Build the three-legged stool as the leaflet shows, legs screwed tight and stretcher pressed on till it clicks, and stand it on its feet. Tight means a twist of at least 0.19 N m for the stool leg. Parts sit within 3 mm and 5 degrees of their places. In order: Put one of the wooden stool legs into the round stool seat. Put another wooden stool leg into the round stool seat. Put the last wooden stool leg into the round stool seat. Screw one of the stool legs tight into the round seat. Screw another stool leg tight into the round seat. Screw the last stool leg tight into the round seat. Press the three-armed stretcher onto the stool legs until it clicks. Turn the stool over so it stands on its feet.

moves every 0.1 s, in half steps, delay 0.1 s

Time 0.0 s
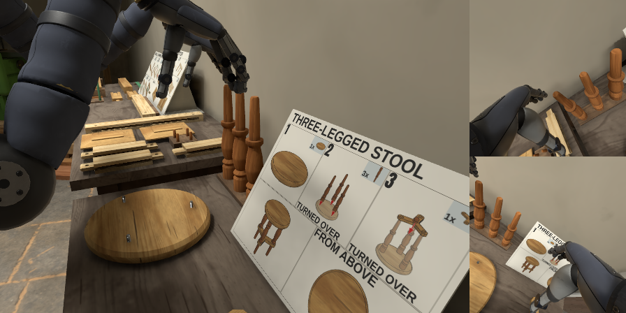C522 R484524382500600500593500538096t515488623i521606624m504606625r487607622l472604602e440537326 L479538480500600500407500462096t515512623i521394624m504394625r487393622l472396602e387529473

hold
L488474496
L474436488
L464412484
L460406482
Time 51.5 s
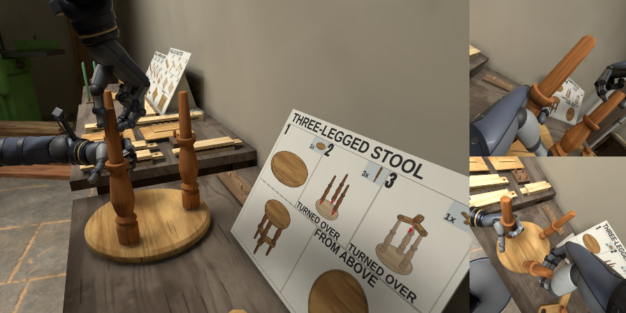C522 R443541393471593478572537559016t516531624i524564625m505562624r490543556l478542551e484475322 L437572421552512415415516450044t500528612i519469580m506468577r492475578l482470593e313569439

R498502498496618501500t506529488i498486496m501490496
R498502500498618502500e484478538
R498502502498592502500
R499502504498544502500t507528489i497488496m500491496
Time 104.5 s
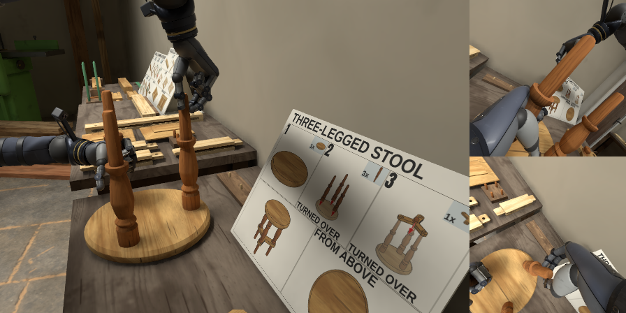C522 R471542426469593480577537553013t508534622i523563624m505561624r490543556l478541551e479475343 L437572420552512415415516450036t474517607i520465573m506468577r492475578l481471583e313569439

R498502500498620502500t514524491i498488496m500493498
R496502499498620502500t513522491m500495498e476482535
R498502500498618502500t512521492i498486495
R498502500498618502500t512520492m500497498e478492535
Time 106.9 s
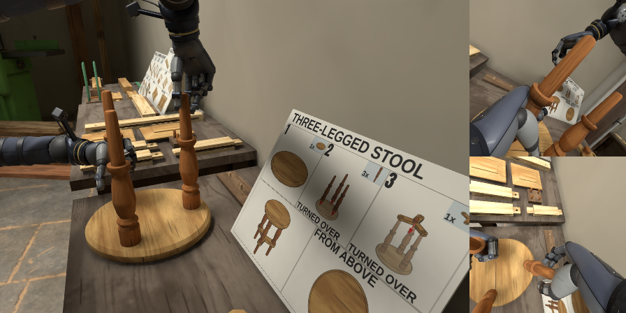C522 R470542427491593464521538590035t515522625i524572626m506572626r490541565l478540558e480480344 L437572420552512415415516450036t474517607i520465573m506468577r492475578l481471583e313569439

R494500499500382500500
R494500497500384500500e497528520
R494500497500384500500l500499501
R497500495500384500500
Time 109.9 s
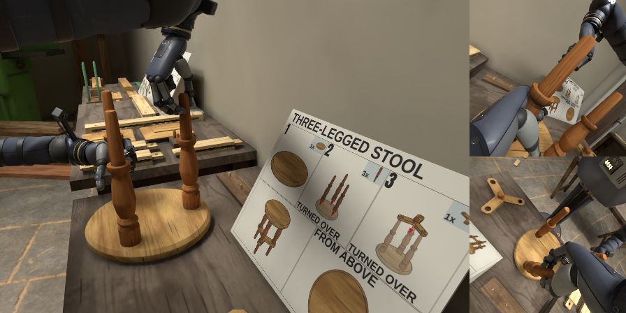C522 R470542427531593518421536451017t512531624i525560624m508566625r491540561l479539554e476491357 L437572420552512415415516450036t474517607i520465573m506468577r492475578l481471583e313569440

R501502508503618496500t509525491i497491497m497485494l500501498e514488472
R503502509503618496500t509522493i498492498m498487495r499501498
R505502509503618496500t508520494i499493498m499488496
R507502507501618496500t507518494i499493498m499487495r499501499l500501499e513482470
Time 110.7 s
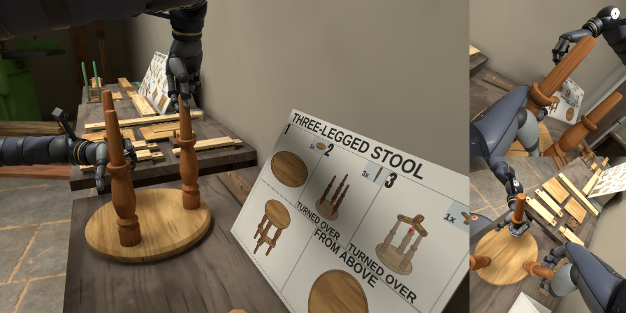C522 R470542428512593465468537587018t515530624i525561625m506564625r490542557l478541551e481486346 L437572420552512415415516450036t474517607i520465573m506468577r492475578l481471583e313569439

R509502497498620500500t504524492e495462491
R507500495498618500500t505527490i497489497m499486494e490458500
R505502495498618500500t505527489i497489496m500485493r500501500
R505502495498618500500t504526490e483468516
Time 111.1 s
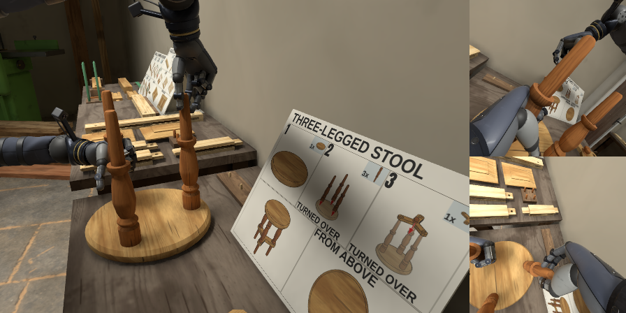C522 R470542428481593469547537580017t515531624i524561625m505564625r490542556l478542551e480478343 L437572420552512415415516450036t474517607i520465573m506468577r492475578l481471583e313569439

R503502492496618501500t504524491i498489496m501486494
R501502492498618502500e480476527
R501502494498618502500e479480529
R499502494498618502500t503523492i498490497m500487495
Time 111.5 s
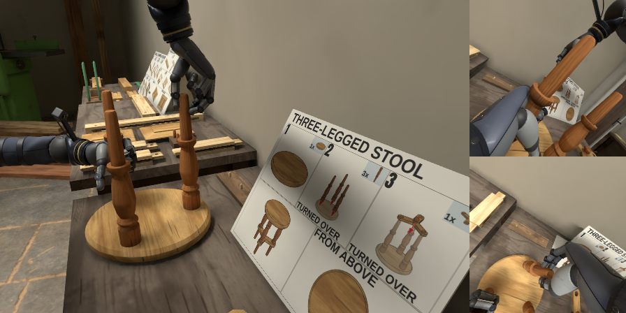C522 R471542427464593495592537514017t516530624i524561625m506564625r490543556l478542551e476472347 L437572420552512415415516450036t474517607i520465573m506468577r492475578l481471583e313569439

R497502495499618504500t503522492i498491497e481494532
R496502497500618502500
R496502497500592502500t503521493m499488495
R498502500502544502500i497492498
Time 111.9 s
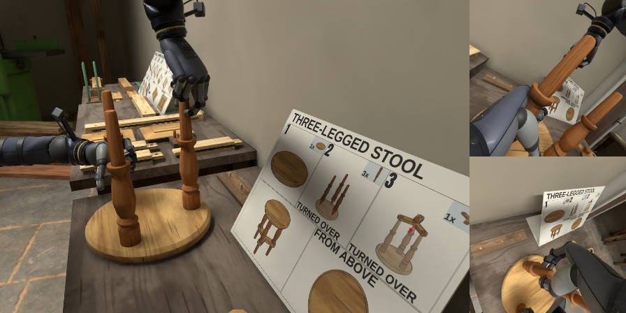C522 R470542427473593525569536438017t515530624i525561625m506564625r490543556l478542551e472470353 L437572420552512415415516450036t474517607i520465573m506468577r492475578l481471583e313569439

hold
hold
R500502502500494502500t502516495i499493498m500491496
R502502502500482502500t501506499i500498499m500497499
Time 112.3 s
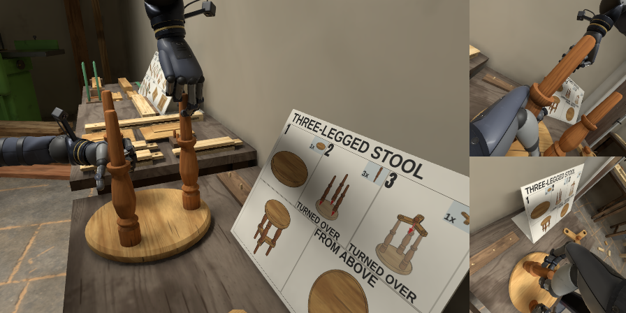C522 R470542427479593530556537426017t515530624i524562625m505564625r490543556l478542551e472470355 L437572420552512415415516450036t474517607i520465573m506468577r492475578l481471583e313569439

R501502504502448502500t500499500i500501500m500501500e508500487
R503502507502414502500t500498500i500502500m500503500
R503500507502396502500t499497500i500503500m500505500e516504474
R503500507502400500500t499496500i500503500m500505500
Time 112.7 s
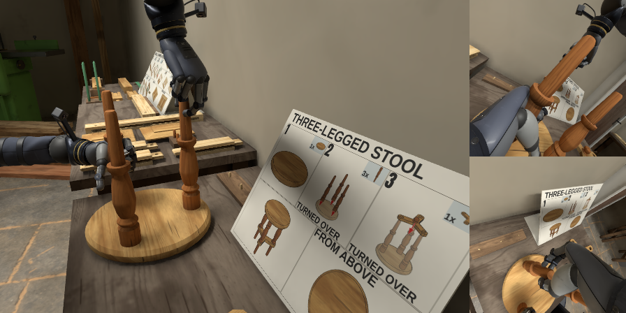C522 R470542427469593520579537450021t516528624i524564625m505565625r490543556l478542551e473470352 L437572420552512415415516450036t474517607i520465573m506468577r492475578l481471583e313569439

R501498504500438498500t499494500i500507500m501505500r500498503l500498504
R500500502500478500500m501504500r500499503l500499503
Rr500498507l501498506
Ri499501500r500500504
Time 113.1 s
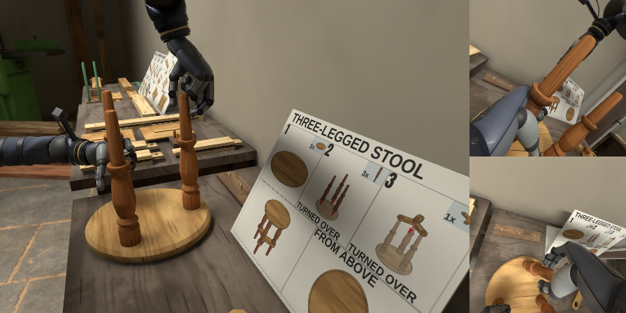C522 R470542427463593503593537493032t515523624i524570625m506571625r490542558l478540553e475472349 L437572420552512415415516450036t474517607i520465573m506468577r492475578l481471583e313569439

R502500498t500506500i499496500m501496500r500499506l501499505
Ri499490500m500490500
Ri500496500m500496500
Rt500505500i500495500m500495500l500500501
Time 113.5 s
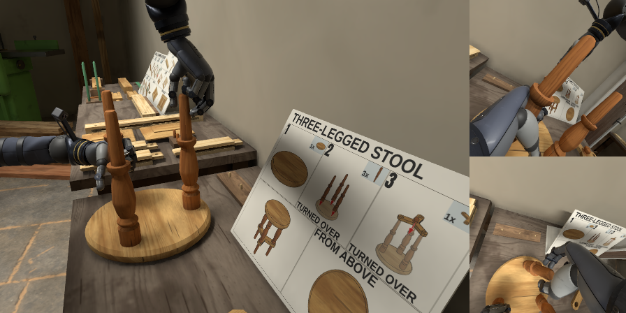C522 R471542427463593503592538493027t515526624i523568625m506568625r490541565l479539559e476472349 L437572420552512415415516450036t474517607i520465573m506468577r492475578l481471583e313569439

Rt500506498i500497499m500498499
Rt502518494i499490497m500491497r500500498l500500498
R500500502500508500500t503525491i498487496m499488495r500500497
R498500500500548500500t503529489i498486495m499486494l501500497e490492513
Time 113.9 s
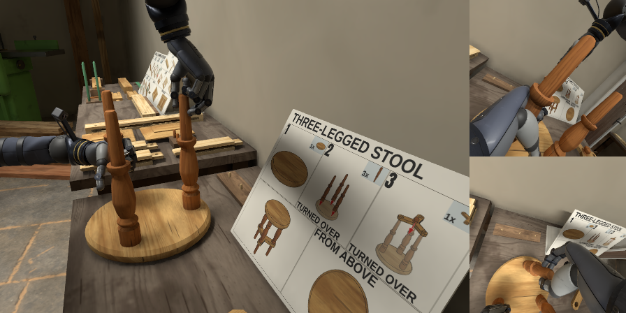C522 R471542427463593503592537492019t515530624i524564625m506564625r490541565l479539559e476472349 L437572420552512415415516450036t474517607i520465573m506468577r492475578l481471583e313569439

R499500496500590500500t504533485i498484494m499483492r500500497l501501497
R497500495500608500500t506537482i497483493m500481491r500500497e484494526
R497500495500604502500t507539480i497482493m500479490l500500498
R498500498500566502500t507541478i496481493m499478489r500500497l500500498
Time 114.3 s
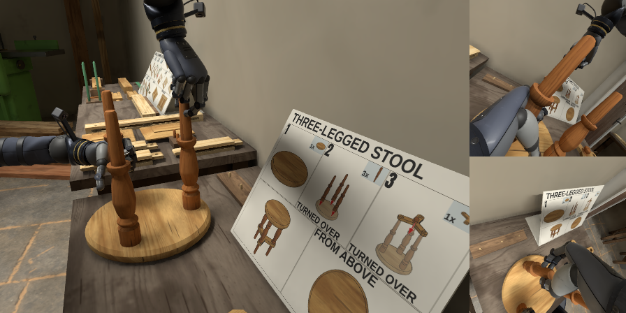C522 R470542427473593525569536438017t513531624i524562624m506565625r490541561l479540555e473470353 L437572420552512415415516450036t474517607i520465573m506468577r492475578l481471583e313569439

Rt509538481i497483494m498478489l500500498
Rt510534484i497487495m499481491r500501497l500501498
Rt510529488m504489495l500501498
Rt505520493i497490497m501492497 Lt506506501i500500498m500500496r500501496
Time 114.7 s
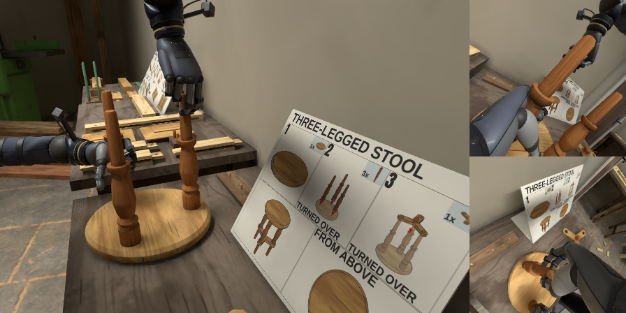C522 R470542427479593529556536425015t513532623i525563625m504561624r490541558l479540553e472470355 L437572420552512415415516450036t474517607i520465573m506468577r492475578l481471583e313569439

R506502503504494503500t500507498i499496499m499497499r500499501l500499500 L500508500t502502500i500500499m500500498r500500498l501500500
R506502503504482503500t498500500i500499500m499501500l500499501 Lt499500499i500499500m500499500r500499500l500499500
R507502505502444502500t499498500i500501500m499502500e508500485 Li500499500m500499500r499499500l499499501
R507502507502404500500t499498499i500502500m499504500e512498477 Lt498498499i500499500
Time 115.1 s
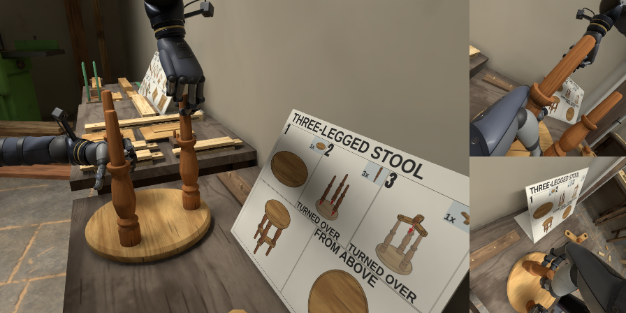C522 R470542427474593527563537432017t513530624i525564625m503561623r491540558l478540553e472471354 L437572421552512415415516450039t475520607i520465574m506468578r493474579l480470584e313569439

R505500507502386500500t499497499i500503500m499505500e517502470 Lt538487518i500495527m499487533r496478529l496470524
R503500507502382500500t501490500i499509500m501511501r500500502l500500502 Lt539480520i501469550m498469547r495454542l493456525
R501500506500382500500t502491501i499507500m503508501e520516473 Lt532472517i501466546m498470541r496465536l493468519
R499500504500384500500t502494501i499505500m503506501r499501504l501499505 Lt514489504i502455524m499465517r498467516l495475505
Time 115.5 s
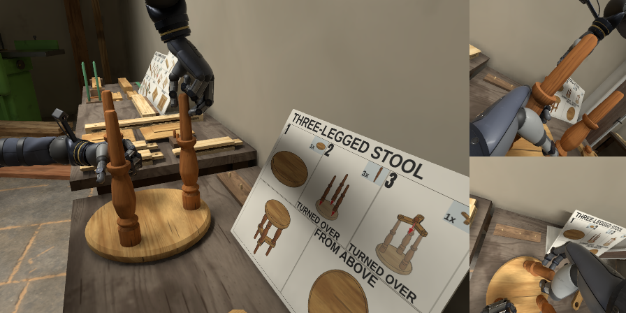C522 R471542428463593499593537503031t513524623i525570625m503569624r491540560l478540554e475472349 L436573421552512415415516450041t507507624i521452614m505450617r488446615l475438608e313569439

R497500504500384500500r500500504e517522478 Lt508485498i500472505m500472504r500479503l499478500
R497500504502392500500t501500500m501501500r500500504l501500504 Lt506489496m500478501l499480500
R498500502502432500500m501501500r500500502l500500502 Lt504490495m500487500r500487499l501488499
R500500498500476500500r500500502 Lr500493499
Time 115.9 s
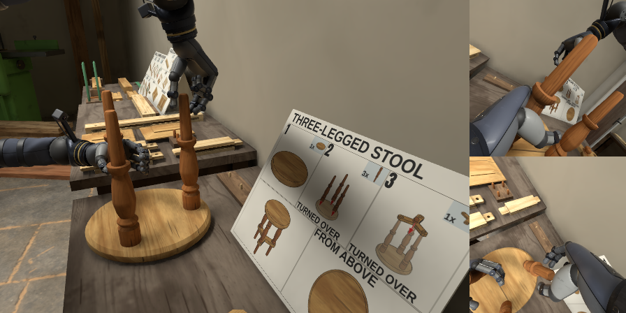C522 R470542428475593472562538569038t514520624i524573625m505573625r490540564l479539558e479476345 L437573421552512415415516450058t518488623i521415626m504417626r488419622l471412610e313569438

R500500498500496500500l500500501 L501500496t500500498
Lt499502500
L498500500t498504502
L489494519500500502500t497505503
R500500500 L476488541499500506500t498504503
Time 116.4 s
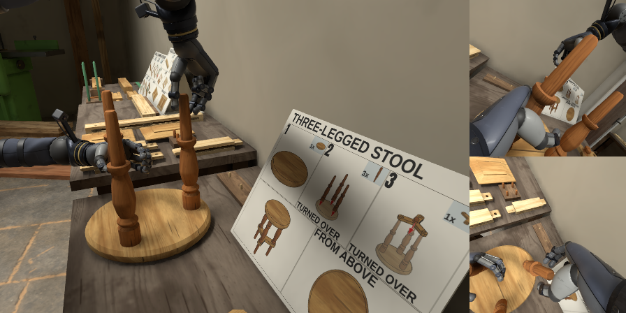C522 R471542428476593471559538572038t515520624i524573625m506573625r490540566l479539560e480478344 L436573421552512415415516450059t517488622i521414626m504414625r487413621l472411609e313569438

R498500502 L465486557
L460486567t499501501e471476516
L454488574e472476514
L456490576e479478515
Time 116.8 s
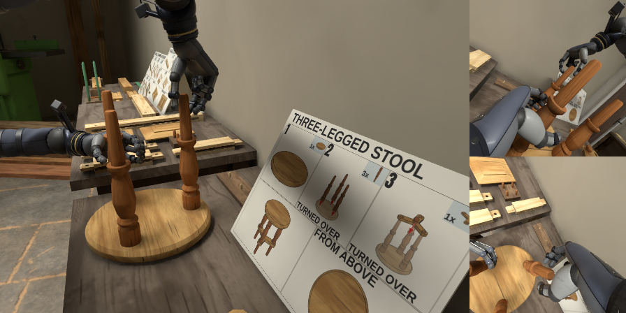C522 R470542428476593471559538572038t515520624i524573625m506573625r490540566l479539560e480478344 L430570433551513415414513450063t515492624i521414626m504414625r487413621l472411609e307564443

L482492576498506500500
L515494571500512500500
L559498551500520500500
L591502528500524500500
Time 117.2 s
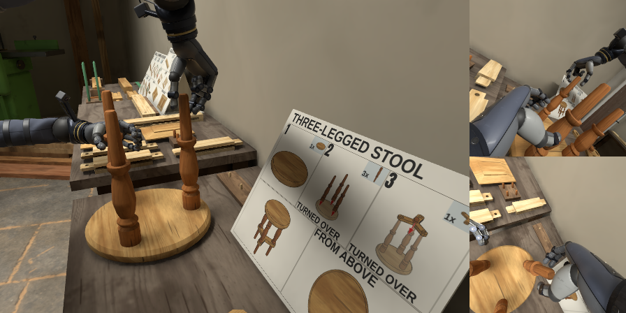C522 R470542428476593471559537572038t515520624i524573625m506573625r490540566l479539560e480478344 L426568449548513413412514454064t515493625i521414626m504414625r487413621l472411609e309561450

L605502504500526500500
L605502486500524500500
L603500473502522500500
L602500467502522500500
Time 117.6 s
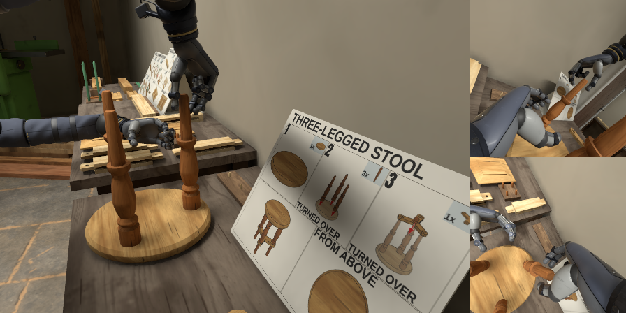C522 R471542428476593471559537572038t515520624i524573625m506573625r490540566l479539560e480478344 L446569450530512405405514472064t515493625i521414626m504414625r488413621l472411609e336565460

L602502467502522500500
L596502470502520500500
L560500481502512500500
L519500493
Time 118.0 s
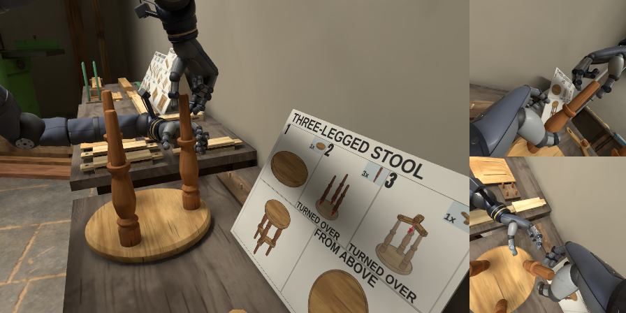C522 R471542428476593471559537572038t515520624i524573625m506573625r490540566l479539560e479478344 L467569443513512402402514488064t515493625i521414626m504414625r488413621l472411609e364564460

L498500502
L496500501500498500500
hold
hold
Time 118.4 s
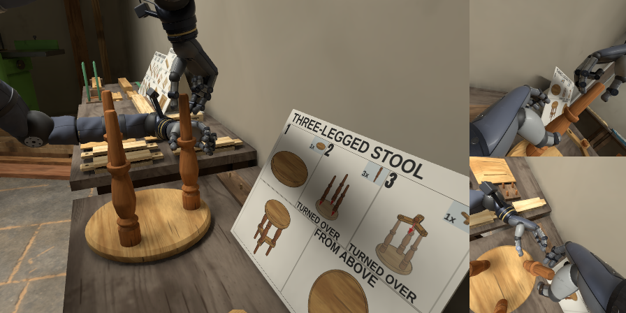C522 R470542428476593471559537572038t515520624i524573625m506573625r490540566l479539560e480478344 L470569442512513402401514490064t515493625i521414626m504414625r488413621l472411609e367563460

hold
L500500500
hold
hold
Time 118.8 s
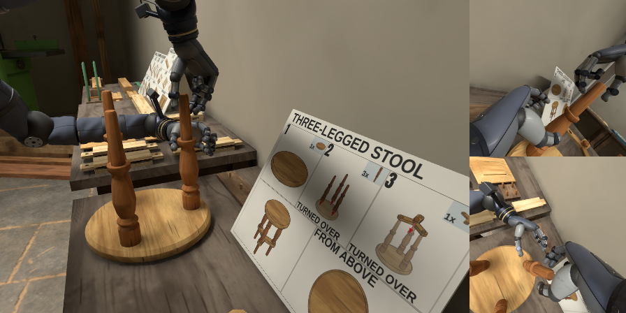C522 R470542428476593471559538572038t515520624i524573625m506573625r490540566l479539560e480478344 L470569442512513402401514490064t515493625i521414626m504414625r488413621l472411609e367563460

hold
R498470502500452500500e501496496 L505504468e495506495
R493440503500402500500e501498496 L508508436
R492428501500384500500e500502502 L510510419
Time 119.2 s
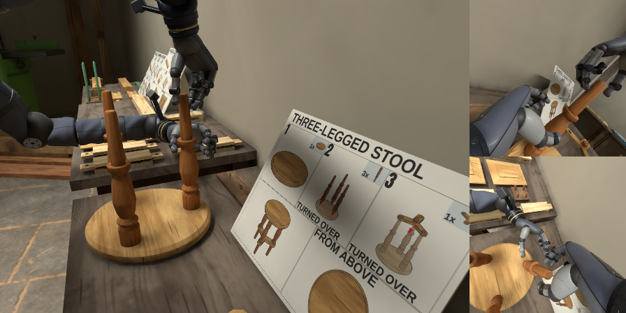C522 R471538428484593466540538584038t515520624i524573625m506573625r490540566l479539560e480477344 L471570438512513402401514490064t515493625i521414626m504414625r487413621l472411609e366564459

R490432498500384500500e496504512 L511510413
R476442500500384500500e492506523 L511510413
R457456504500382500500e487506532 L510510419
R432476506500382500500e482508542 L508508436
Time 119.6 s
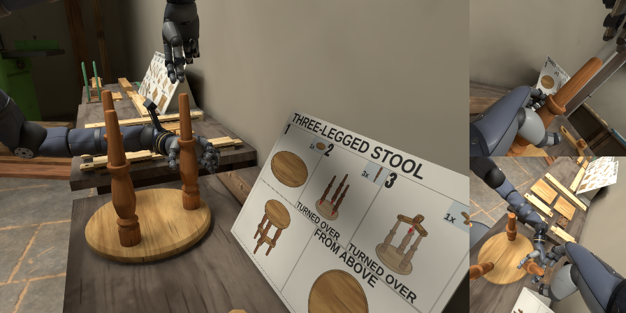C522 R467524428516593466461538584038t515520624i524573625m506573625r490540566l479539560e479478346 L473572419512513402401514490064t515493625i521414626m504414625r488413621l472411609e365568453

R412492507500384500500e478514549 L505506456
R402500507500384500500e473514555 L503500480
R400500507500384500500e467510558
R404500504500384500500e458480552 L501500494
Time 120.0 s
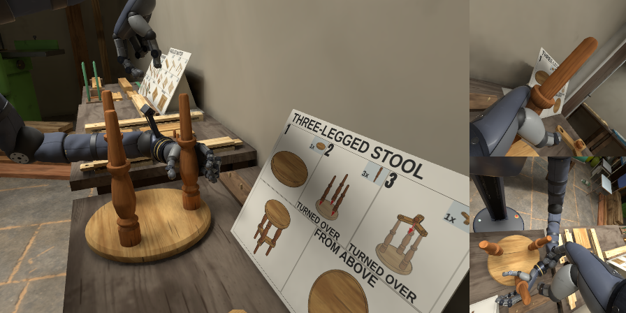C522 R449522431537593491410538523038t515520624i524573625m506573625r490540566l479539560e474480357 L474573412513512402402514489064t515493625i521414626m504414625r488413621l472411609e365570449

R411502503500384500500e450460549
R425510503500386500500e451464543
R443520501500386502500e462490539
R472538498500384500500e482518528
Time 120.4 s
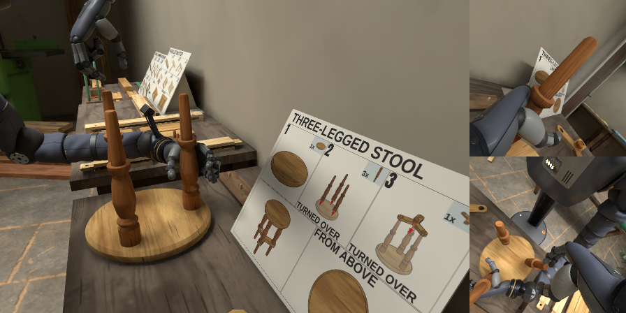C522 R430524433531593522425538446038t515520624i524573625m506573625r490540566l479539560e465475367 L474573412513513402402514489064t515493625i521414626m504414625r487413621l472411609e365571449

R492554497500384500500e493532521 Lt500500499
R503558496500384500500e500536514
R504556499500392500500e503530507
R504546499500432500500
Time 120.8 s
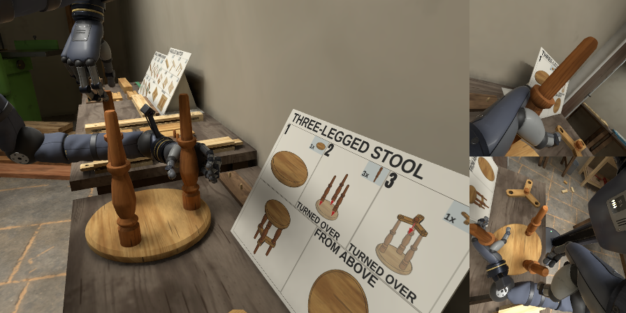C522 R427535434503593538493538408038t515520624i524573625m506573625r490540566l479539560e462480372 L474573412513513402402514489064t515493624i521414626m504414625r488413621l472411609e365570449

R502532498 L501500496
R500516500500496500500
Lt500499501
hold
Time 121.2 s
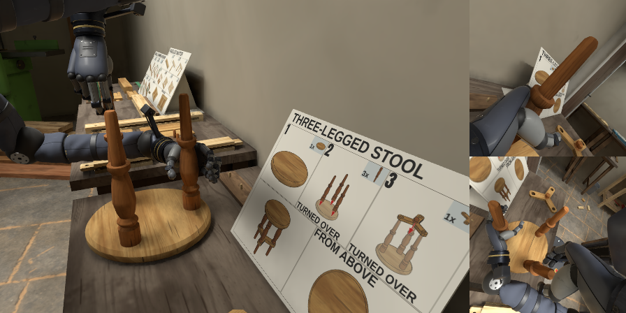C522 R427541434495593537512538408038t515520624i524573625m506573625r490540566l479539560e463484372 L474573412513513402402514489064t515493624i521414626m504414625r487413621l472411609e365571449

R500500498
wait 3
R503500496
hold
Lt501499500
L500500498
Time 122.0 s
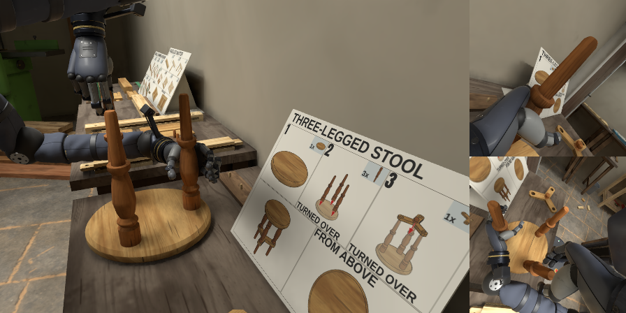C522 R428541433495593537512538408038t515520624i524573625m506573625r490540566l479539560e463484372 L474573412513513402402514489064t515493625i521414626m504414625r488413621l472411609e365571449

hold
Lt500509500i500515500m500515501r500515500l496501500
Lt499514499i501510502m499510503r498512502l497516503
Lt498517498i501521497m500520495r499520496l498520503
Lt498513498i500521495m501520493r500520495l501520502
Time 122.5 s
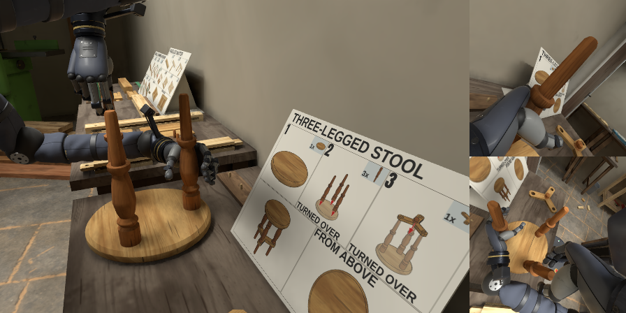C522 R428541433495593537511538408038t515520624i524573625m506573625r490540566l479539560e463484372 L474573412513513402402514489063t515502624i522425627m504424627r486425622l470422612e365571449

Lt499503500i500521495m501519493r502519494l504518499
Lt500490501i499519492m501517490r502518492l506518497
Lt502477502i498518491m501516489r502517490l507517496
Lt502479501i497517489m500516488r502516489l505513496
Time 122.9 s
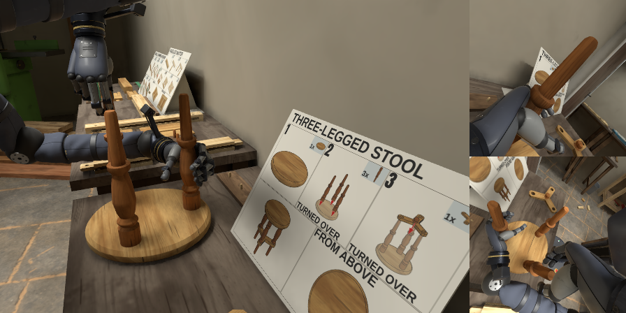C522 R428541433495593537511538408038t515520624i524573625m506573625r490540566l479539560e463484372 L474573412512513402402514489040t514505624i522451619m505448616r488449614l475447611e365571449

Li498513490m501514487r502514488l504508496
Lt501494500i499508492m502512486r502513487l503506497
Lt502498500i500505493m500511485r502512486l503505497
Li500503494m500509485r502510485l503506496
